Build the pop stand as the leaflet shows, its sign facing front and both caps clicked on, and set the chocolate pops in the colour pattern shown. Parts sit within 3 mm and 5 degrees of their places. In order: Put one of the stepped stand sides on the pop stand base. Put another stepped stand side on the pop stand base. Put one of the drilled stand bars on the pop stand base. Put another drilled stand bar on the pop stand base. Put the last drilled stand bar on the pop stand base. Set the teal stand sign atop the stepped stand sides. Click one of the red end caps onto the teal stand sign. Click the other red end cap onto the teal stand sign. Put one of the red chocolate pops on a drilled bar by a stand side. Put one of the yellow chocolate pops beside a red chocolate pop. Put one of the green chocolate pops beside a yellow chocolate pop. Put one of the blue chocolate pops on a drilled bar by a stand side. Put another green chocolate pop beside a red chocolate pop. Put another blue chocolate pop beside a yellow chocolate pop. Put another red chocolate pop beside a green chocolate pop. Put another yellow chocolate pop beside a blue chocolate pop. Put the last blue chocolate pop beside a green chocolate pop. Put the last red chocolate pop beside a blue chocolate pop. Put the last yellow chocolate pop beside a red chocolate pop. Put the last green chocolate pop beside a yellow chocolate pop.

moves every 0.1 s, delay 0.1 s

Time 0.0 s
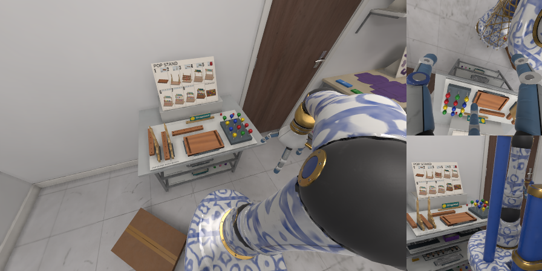C550 R572619325500600500400500492142t500418647i571541647m429541647e531533259

hold
B503499503
B511496510
B521492520
B531488529
B538485536
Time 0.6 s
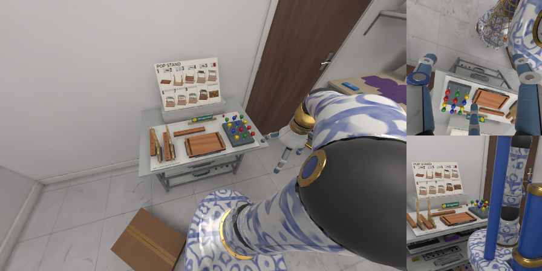C550 R572619325500600500400500492142t500418647i571541647m429541647e531533257

B543484540
B544484541
B542485539
B537486535
B529489528
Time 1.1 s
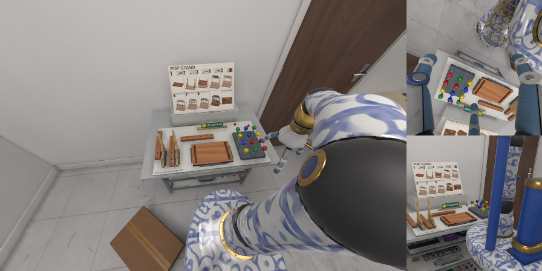C550 R572619325500600500400500492142t500418647i571541647m429541647e531533257

B518493518
hold
hold
hold
hold
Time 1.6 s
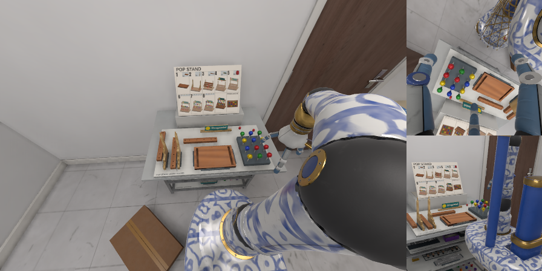C550 R572619325500600500400500492142t500418647i571541647m429541647e531533259

hold
hold
R495501500t500503500i497499500m503498500
R489503502t500509500i493496500m507496500
R478506503501500500500t500512500i490494500m510494500
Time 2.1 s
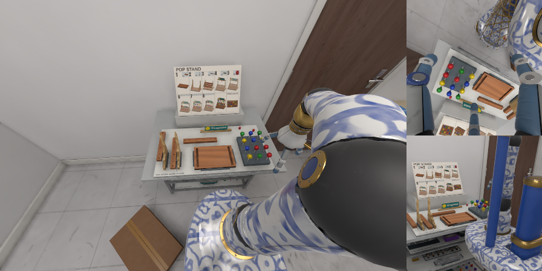C550 R571619325500600500400500492142t500420647i569540647m431540647e531533258

R468509505501500501500t500510500i491494500m509495500
R458512506502500501500t500507500i491495500m509495500
R452514507502500502500t500506500i491495500m509495500
R448516507503500502500t500505500i491495500m509495500
R447516508503500502500t500506500i491495500m509495500
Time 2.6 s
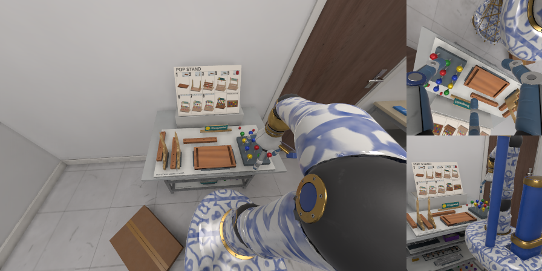C550 R552625327499600503400499492111t500435647i554531647m446531647e529533254

R446516508503500503500t500507500i491495500m509495500
R446516508503500503500t500508500i491494500m509494500
R447517508503500503500t500508500i490494500m510494500
R447517509504500503500t500508500i490494500m510494500
R447517509504499503500t500508500i490494500m510494500
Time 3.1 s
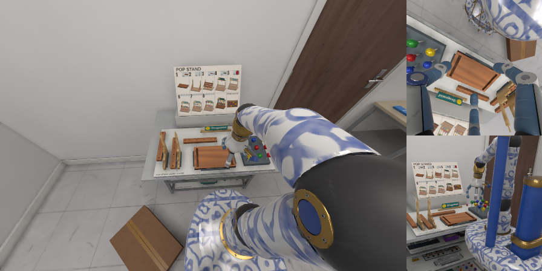C550 R524634331497600507400497492082t500446647i540523647m460523647e528533255

R447517509503499503500t500508500i489494500m511494500
R447517509503500503500t500510500i489494500m511494500
R447517510504500503500t500512499i489494499m511494499
R447518509504500503500t500512499i495497499m505497499
R447519510503500503500t500513500i495497500m505497500
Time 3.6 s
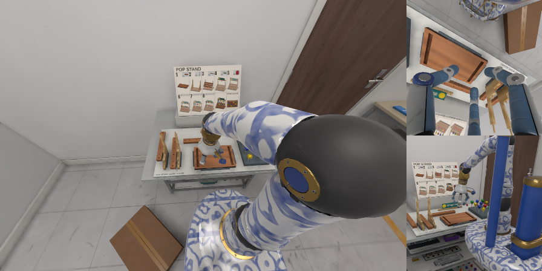C550 R497643336493599513401495492048t500461647i525514647m475514647e528533266

R447519511503500503500t500512500
R447520511503500503500t500502500i495497499m505497499
R448521511503500503500t500509496i485491493m515491493
R451521512503499503500t500502499i498499499m502499499
R458521512503499502500t500510497i492495496m508495496
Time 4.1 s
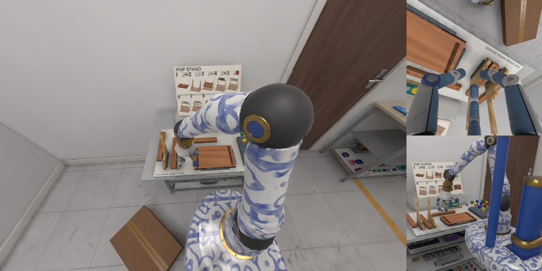C550 R470653341490598517401491491023t500475645i514508644m485508644e522537287

R468520512t500497502i508505503m492505503
R481515511t500498502
R492511509
R498506505501500501500
hold
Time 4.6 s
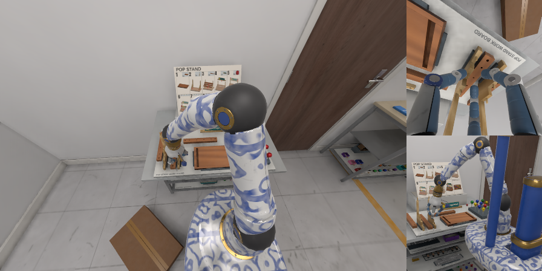C550 R458661346489598519401490491033t500475646i521512646m479512646e512543299

R500500501
hold
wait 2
R500502502
R500505506
R499511511500501501500
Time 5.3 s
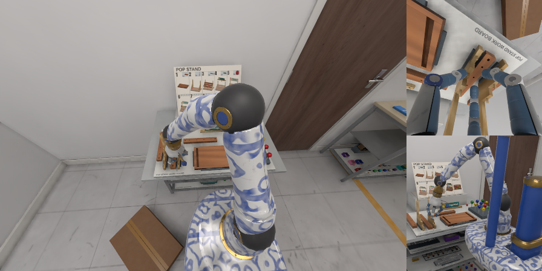C550 R458662347488597520401490490034t500475647i521512646m479512646e512544300

R499516514
R499518515
R499518514501500500500
R500514510
R500509506
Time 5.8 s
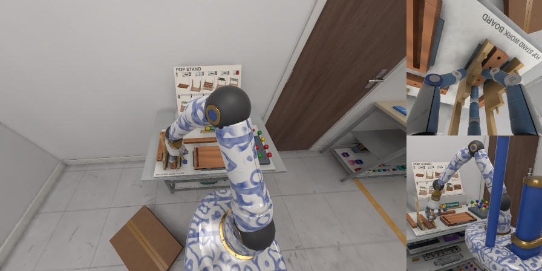C550 R457671354488597520401489491034t500475647i521512646m479512646e509549307

R500504503
hold
hold
hold
Rt500505500i497498500m503498500
hold
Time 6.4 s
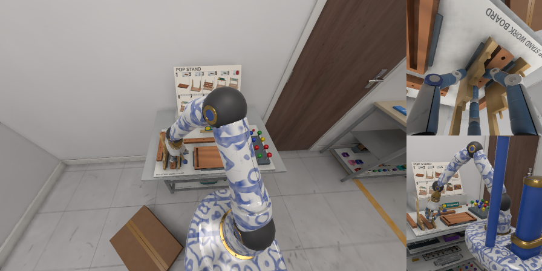C550 R457672355487597520401489491034t500475647i521512646m479512646e507551309

Rt500505500i497498500m503498500
Rt500505500i497498500m503498500
Rt500505500i497498500m503498500
Rt500505500i497498500m503498500
Rt500499500i496498500m504498500
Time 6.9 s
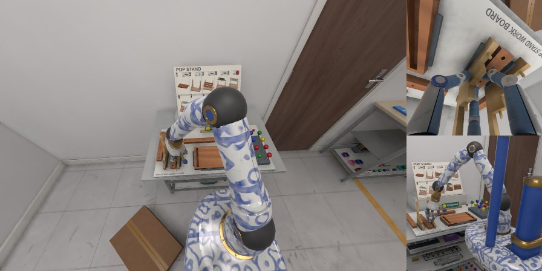C550 R457672355487597520401489491022t500483647i517510646m483510646e507551309

Rt500499499i499499500
Ri501500500m504497500
Rt500501500i502501500m504497500
Rt500501500m504497500
Rt500501500m505497500
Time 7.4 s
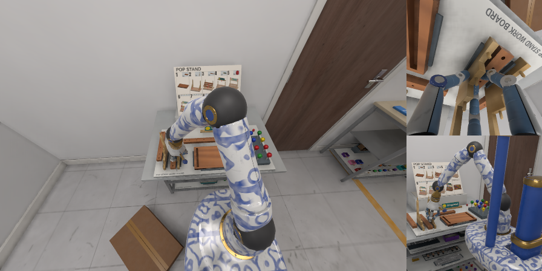C550 R457672355487597520401489491019t500482647i516509646m487508647e507551309

Rt500506497i493496497m507496496
Rt500515492i481489489m518489487
Rt500524487i472484481m526484478
Rt500525485i477485482m523483479
R500499500t500525485i482486485m520484482
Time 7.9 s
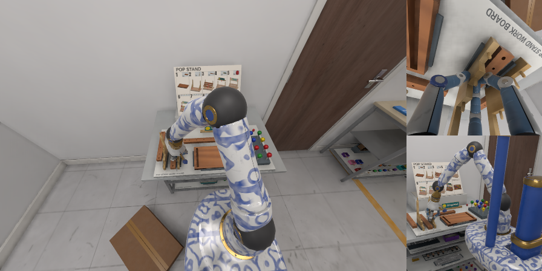C550 R457672355488597520401489492006t500484646i507506642m496506643e507551309

R500497500i483486486m519483483
R499494500
R499491500
R504487500
R513484501
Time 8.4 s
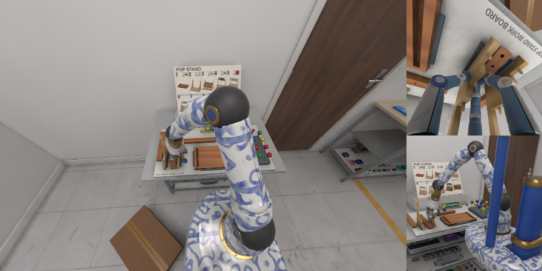C550 R457670355488597520401489492006t500484646i507506642m496506643e508550308

R526483502t500525485i480486484m517482483
R538486503
R548489503501500500500
R553493503
R554495503
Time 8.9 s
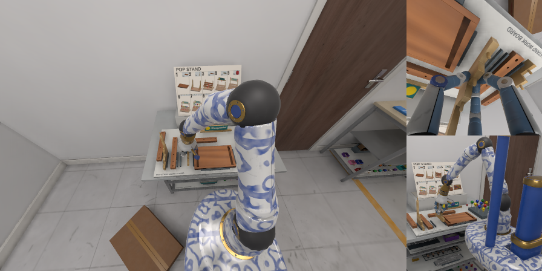C550 R475663356487597522401489491006t500484646i507506642m496506643e520544303

R554497503500500499500m517481484
R554498504501500499500
R554499503
R555500503501501499500
R555501503
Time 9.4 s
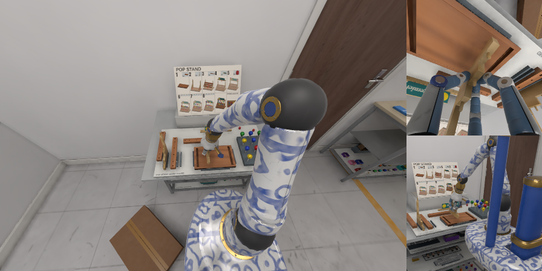C550 R503662358488597523401490491006t500484646i507506642m496506643e534540297

R553502503501500499500m516481484
R552503503
R547504503
R539504503
R526505502501501499500m515480485
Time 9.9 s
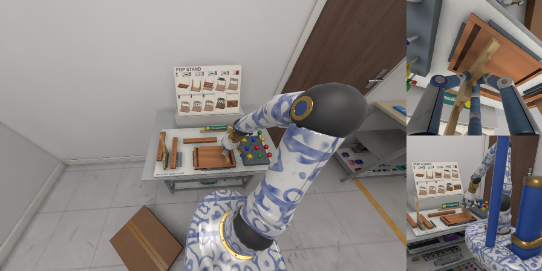C550 R529663360488596524401490491005t500484646i506506642m496506643e547540295

R514506501
R505506500500500499500
hold
hold
hold
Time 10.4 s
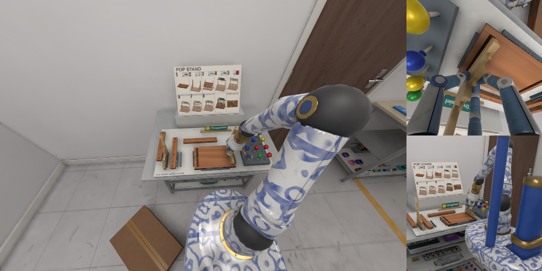C550 R534666361489596524401491491005t500484646i506506642m496505643e551542296

Rt501526484m514480485
hold
hold
R500500500501500499500
R500501500502500496500
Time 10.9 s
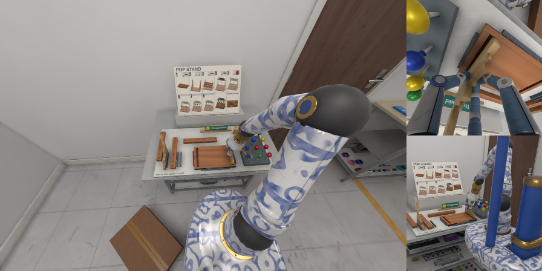C550 R534666361490596524401491491005t500484646i506506642m495505643e551542296

R499500500503501494500t501526484m513480486
R498500501503501494500
R499501501503500496500
R500503500
R500504499500500499500t501526484i481486484m512480487
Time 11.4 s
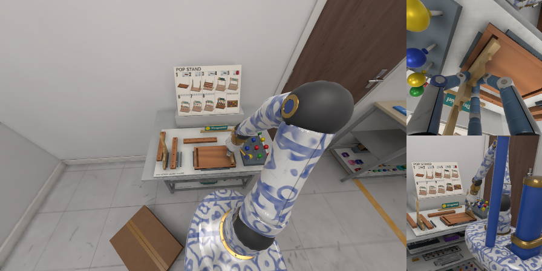C550 R534666361497596529400499491005t500484646i506506642m495505644e544540296

R500504499
R500504499
R500504499
R500504499
R500504499498500500500
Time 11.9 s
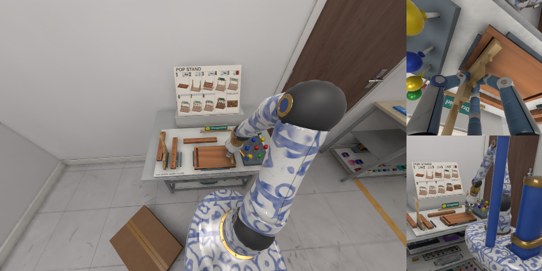C550 R534668361498596529400500492005t500484646i505506642m495505644e543541298

R500500500500500500500
R500500499499500500500
Rt501527483i483485484m512480488
hold
hold
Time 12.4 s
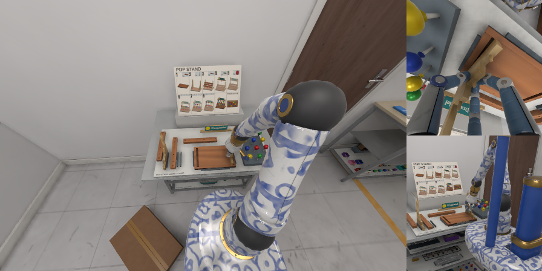C550 R534668361498596527400500491005t500484646i505506642m494505644e543541298

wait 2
R500498499
R500496499500499500500
R500494500501498499500t501527483i483484483m511481488
R501494500502497499500
R500495500502496499500
R500498501502497500500
